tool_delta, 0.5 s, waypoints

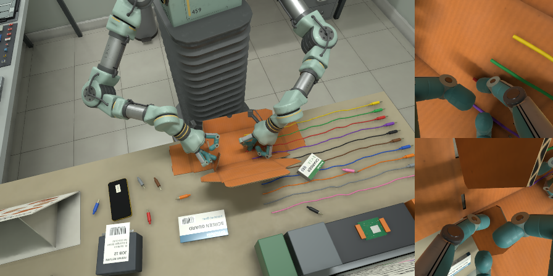R -38 902 425, 61 75 -24, 70 -66 -28, 10, tips 0 0 147, 17 10 109, -17 9 108. L 101 929 472, -45 89 -9, 28 23 93, 11, tips 0 -2 145, 17 -9 108, -17 -10 108. Base. Camera 944, -6 87 49, 100 7 0

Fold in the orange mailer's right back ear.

R502521535514489513499t500500500i500501500m500501501 L494511512497500500521t500534511i499500500m501500501 B500501500
